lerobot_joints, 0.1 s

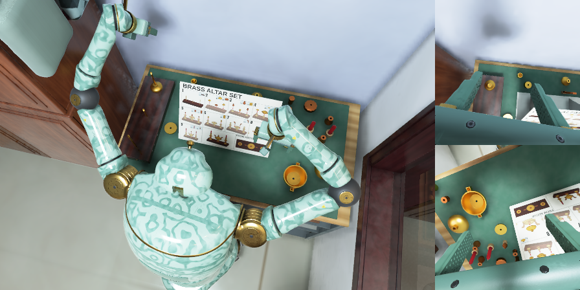R joints 146 50 -90 114 -104 134 -161, 423 -218 335, 0 0 -100, 0 100 0, 110. L joints 145 41 -81 64 -137 128 -23, 636 338 486, 53 -1 -85, 0 -100 1, 75. Torso joints 163. Base. Camera -21 -194 1444, 32 14 -94, 33 -94 -2
{"right_j1.pos": 146.5, "right_j2.pos": 50.1, "right_j3.pos": -90.4, "right_j4.pos": 113.7, "right_j5.pos": -104.3, "right_j6.pos": 134.4, "right_j7.pos": -161.3, "right_grip.pos": 100, "left_j1.pos": 144.8, "left_j2.pos": 40.8, "left_j3.pos": -81.3, "left_j4.pos": 64.0, "left_j5.pos": -137.5, "left_j6.pos": 128.5, "left_j7.pos": -22.5, "left_grip.pos": 68, "t1.pos": 163.4, "forward.pos": 0.0, "left.pos": 0.0, "turn_left.pos": 0.0}

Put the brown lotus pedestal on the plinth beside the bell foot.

{"right_j1.pos": 146.5, "right_j2.pos": 50.1, "right_j3.pos": -90.4, "right_j4.pos": 113.7, "right_j5.pos": -104.3, "right_j6.pos": 134.4, "right_j7.pos": -161.3, "right_grip.pos": 100, "left_j1.pos": 144.8, "left_j2.pos": 40.8, "left_j3.pos": -81.3, "left_j4.pos": 64.0, "left_j5.pos": -137.5, "left_j6.pos": 128.4, "left_j7.pos": -22.6, "left_grip.pos": 68, "t1.pos": 163.4, "forward.pos": 2.0, "left.pos": -2.9, "turn_left.pos": 1.5}
